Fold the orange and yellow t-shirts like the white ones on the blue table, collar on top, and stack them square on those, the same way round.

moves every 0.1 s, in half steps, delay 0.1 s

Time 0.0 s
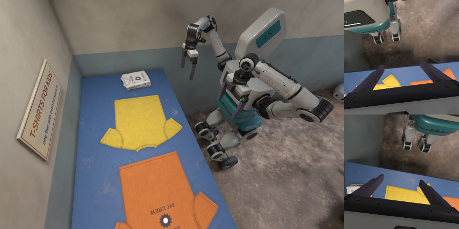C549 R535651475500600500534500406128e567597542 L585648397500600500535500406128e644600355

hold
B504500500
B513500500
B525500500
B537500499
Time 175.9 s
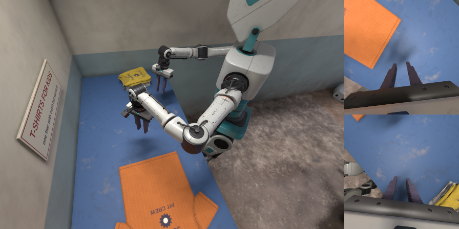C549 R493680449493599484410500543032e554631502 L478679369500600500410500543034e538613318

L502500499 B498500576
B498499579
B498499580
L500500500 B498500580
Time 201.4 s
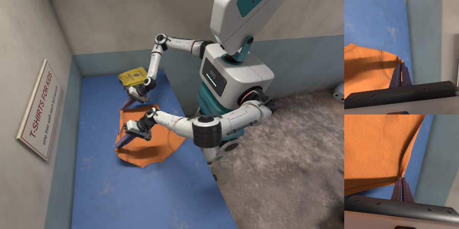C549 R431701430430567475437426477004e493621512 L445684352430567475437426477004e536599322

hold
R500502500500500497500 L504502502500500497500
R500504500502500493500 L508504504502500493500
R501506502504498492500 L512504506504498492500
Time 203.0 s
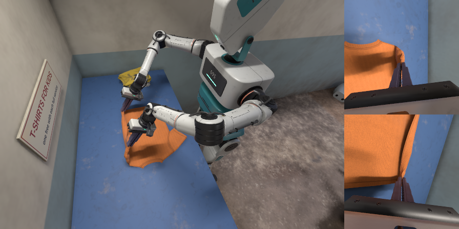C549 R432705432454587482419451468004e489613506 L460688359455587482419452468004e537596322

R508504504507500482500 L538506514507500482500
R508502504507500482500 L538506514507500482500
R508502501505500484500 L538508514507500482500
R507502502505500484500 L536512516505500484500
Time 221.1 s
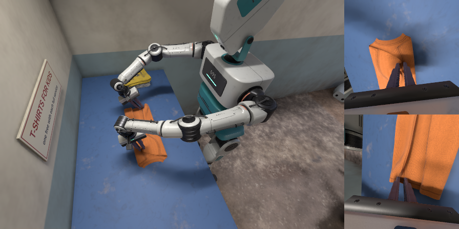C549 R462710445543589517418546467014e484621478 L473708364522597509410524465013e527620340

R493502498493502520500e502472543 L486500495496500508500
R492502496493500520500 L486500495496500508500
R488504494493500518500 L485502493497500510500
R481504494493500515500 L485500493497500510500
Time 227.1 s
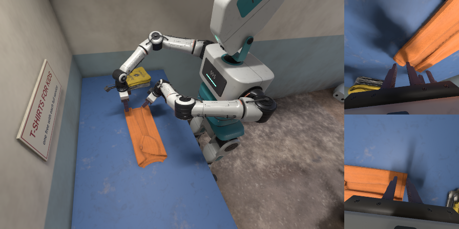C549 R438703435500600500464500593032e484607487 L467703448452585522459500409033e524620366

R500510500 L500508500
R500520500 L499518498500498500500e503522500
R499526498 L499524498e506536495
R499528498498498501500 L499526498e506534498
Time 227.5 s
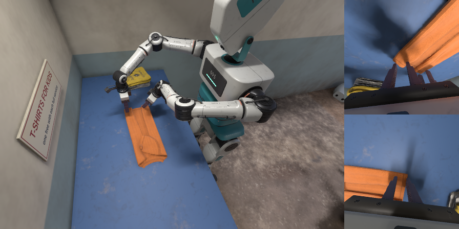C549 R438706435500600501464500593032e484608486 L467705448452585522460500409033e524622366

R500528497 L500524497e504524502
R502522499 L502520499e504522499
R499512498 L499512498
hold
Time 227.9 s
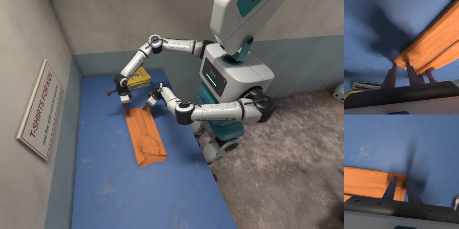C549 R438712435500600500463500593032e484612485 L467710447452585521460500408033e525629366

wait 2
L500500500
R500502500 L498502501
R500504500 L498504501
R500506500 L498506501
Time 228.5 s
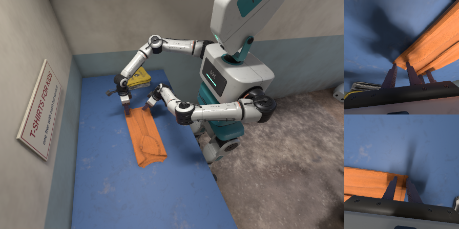C549 R438712435500600500463500593032e484612485 L467710447451585521460500408033e525629366

L496506501
R500504500 L496506501
R500506500500500500495 L497508502500498500494
L496508501
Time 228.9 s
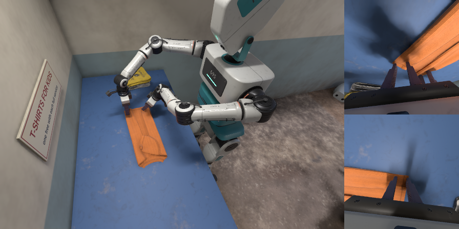C549 R438712434499600500463500593032e484612485 L466711447451585521460500408033e526630367

R502506499500500500490 L497508500500500500490
L498508497
R502506496502500499493 L496510495500500500492
R502506496 L498510494
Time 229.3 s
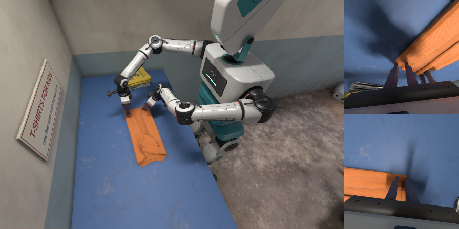C549 R439713434499600500463500593017e484612484 L465711447450584521460500408017e526630367

R502506496499500498496 L498510494500500497496
R504506495 L497510492
R502506493500500500493 L496510491499500498493
R502506493500500500493 L495510489499498498493
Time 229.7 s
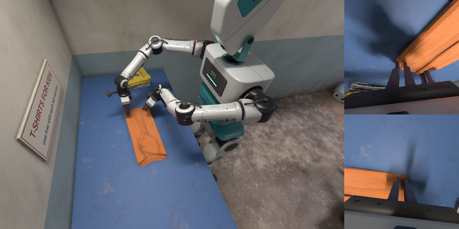C549 R439713433499600499463500593006e484612484 L465711446451584522460500408005e526630366

R502508493 L496510491
R504508492 L495510489
R504508492 L495510489
R502508493500500497490 L496510491
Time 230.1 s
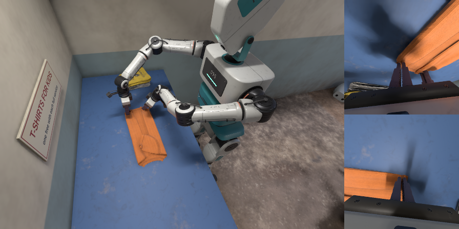C549 R439713432499600499463500593006e484612483 L465711445451584522460501408005e526630365

hold
hold
hold
L498510494497500500495
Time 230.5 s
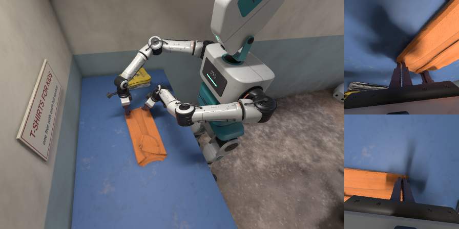C549 R439713431500600500464500593004e484613482 L464711445451584522460501408005e526630365

R500508500500500500500
hold
hold
hold
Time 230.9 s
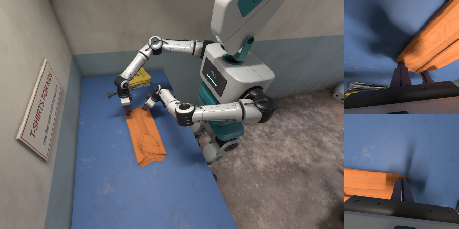C549 R439713431500600500464500593004e484613482 L464711445451584522460500408002e526630365

hold
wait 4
R502488499 L498492494502500499500
R502468496498500501500 L500472493
R501456494 L502456493504500499500
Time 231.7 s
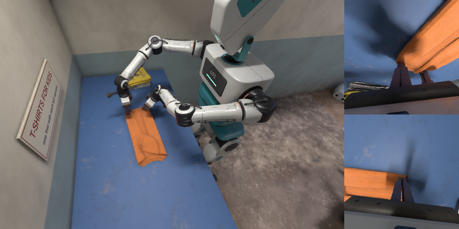C549 R440711431500600500464500593004e484612483 L464710444451584522460501408002e525630364

R504452492500500503500 L503452490
R505454489500500503500 L503454488506500501500
R505456486497500502500 L505456486506500501500e496470471
R507458482497500502500 L505458484504498502500e499474468
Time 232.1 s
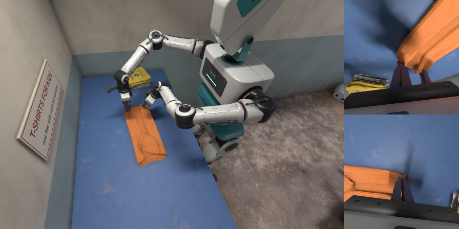C549 R441699429497600498463501593004e485604486 L465698442450583525460504408002e524623357

R507458480 L509460481504500502500e501478464
R508460477500500503500 L508460477504500502500
R508462474 L509460476506500501500
R510462473497500502500 L510462473506500501500
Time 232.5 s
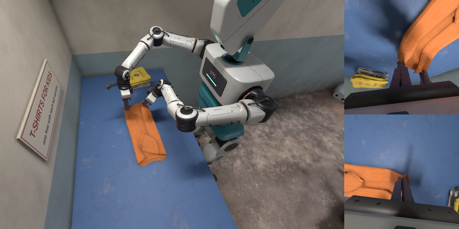C549 R442690424495600497463501593004e485599485 L467689437449581528460507409002e525618348

R510464470497500502500 L512466472504500502500
R512466469498500504500 L512468469504500502500
R512470466 L512470466506500501500
R513472463500500503500 L513470463
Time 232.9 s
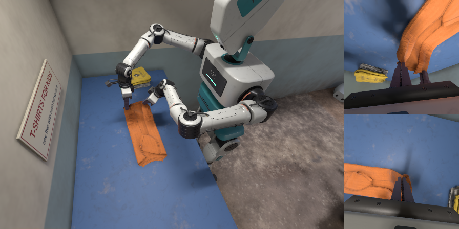C549 R445683417493600496463501593004e486595483 L470681430448579531460509409002e527615338

R514474462498500504500 L514472462504500502500e515482457
R514476462 L516476461504500502500e519482451
R515476459497500502500 L518480460506500501500e522486452
R515480459 L516480458e523490451
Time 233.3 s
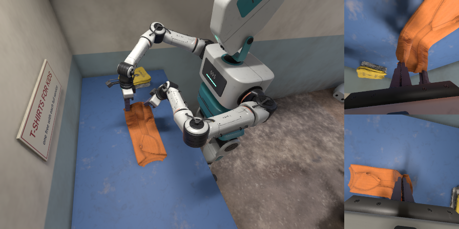C549 R448678410490599495463501593004e486593480 L473676423447578533460511409002e531612330

R516484458498500504500 L516484458504500502500e526496451
R515486457 L518488457506500501500
R517488455498500504500 L517490455506500501500
R517492455 L517492455
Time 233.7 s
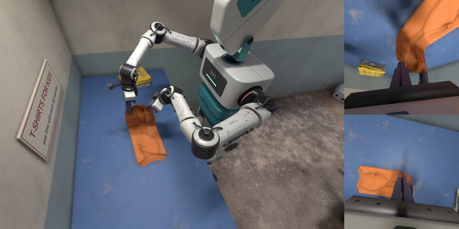C549 R452674399488599493463502593004e487590472 L478672412446576537460515410002e539611317

R517494455497500502500 L517494455504500502500
R517498455497500502500 L517496455506500501500
R517500455498500504500e506494461 L519500454506500501500
R517502455 L519504454504500502500
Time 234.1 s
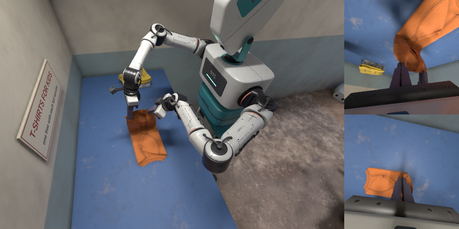C549 R456673389486599492463502593004e488589464 L482671402445574539460517410002e548612307

R517504455498500504500 L517506455504500502500e543500464
R517510455 L517510455506500501500
R515512457497500502500 L518512457
R515512457497500502500 L518514457503500500500
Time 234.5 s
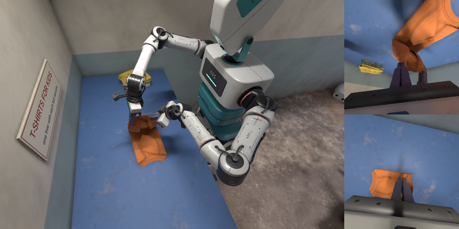C549 R459675381484598491463502593004e489590458 L485673393444572541459519411002e556613300

R515514459498500504500 L515516459504498502500
R516520461498500504500 L516520461506500501500
R514522462498500504500 L516522461506500501500
R513524463498500504500 L514524462506500501500
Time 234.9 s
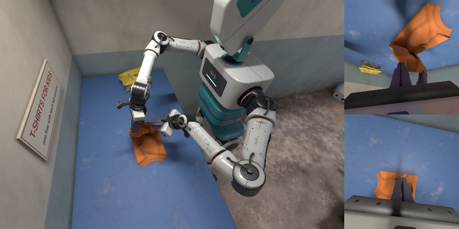C549 R463678372481598490463503593004e491593450 L489677384443570544459522411002e567615294

R512524466498500504500 L514528465504500502500
R512528469497500502500 L512530469504500502500
R510530470497500502500 L512530469504500502500
R510532473498500504500 L510532470504500502500e532502489
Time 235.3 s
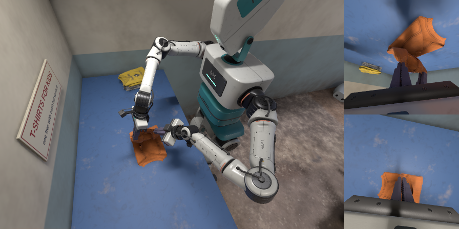C549 R466685364479597488463503593004e494597442 L492684376442567546459525412002e579619289

R511532475498500504500 L511534475506500501500
R509534476498500504500 L509534479506498501500
R507536480 L509538479504498502500
R507536482497500502500 L509538481504500502500
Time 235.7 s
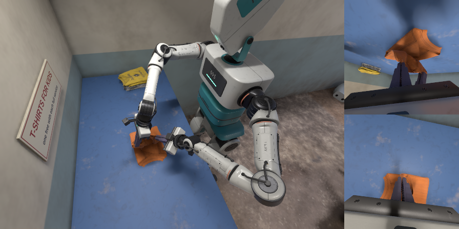C549 R468693358476596488463503593004e496602437 L494692370440564548459527413002e584621288

R505538486498500504500 L507538485506500501500
R503540488498500504500 L505540489506500501500
R503540490 L506542491504500502500
R502540493497500502500 L502542493504500502500
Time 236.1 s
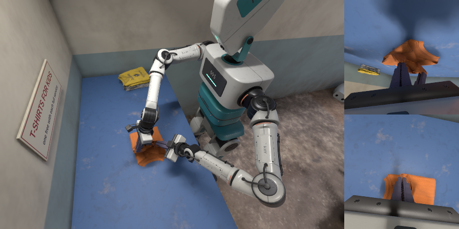C549 R469701356474596486463503593004e497608433 L496701368440562551458530414002e586625288

R502538496498500504500e499530498 L502538496504500502500
R502524499e502522499 L502522499
Re500506500 L500506500
hold
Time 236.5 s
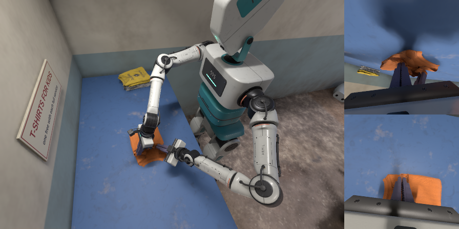C549 R469706355473595486463503593004e498612433 L496706367439560552458531415002e587629289

hold
R501494494 L500494497
R502490489 L501490492
R503490488 L503492488
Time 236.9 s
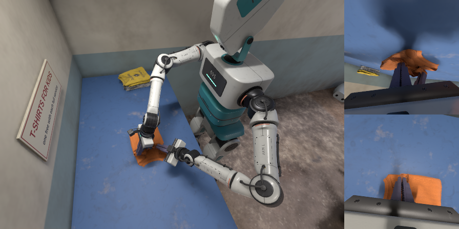C549 R470705354473595486463503593004e498612432 L496705366439560552458531415002e587627289

R505494489 L505494486
R503496490 L505496486
R504500492 L505498486
R504502495e498520504
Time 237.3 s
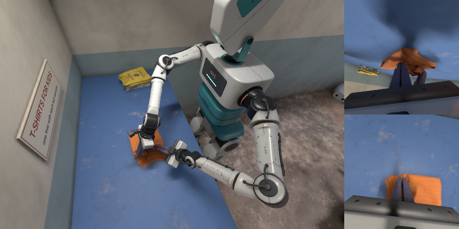C549 R470704352473595486463503593004e499612431 L497704364439560552458531415002e588625288

R500500497e493536510
Re492542516
Re495542516
Re498544511
